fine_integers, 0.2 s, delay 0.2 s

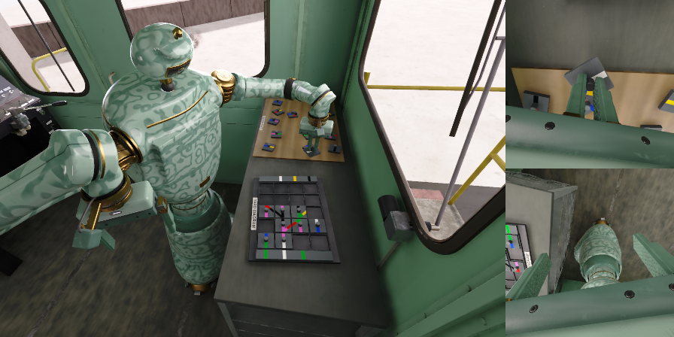R 363 -340 251, 0 1 -100, -64 -77 0, 110. L 481 295 79, -1 0 -100, -97 -25 1, 11. Base. Camera 707 -410 662, -43 58 -69, 83 56 -5
36335,-34024,25056,-29480,10657,88,11000,48062,29454,7878,24807,-19220,-114,1090,0,0,0

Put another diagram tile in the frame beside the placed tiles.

36318,-34033,25060,-29467,10652,96,11000,52910,19802,7877,28176,-13694,18,0,6,16,2
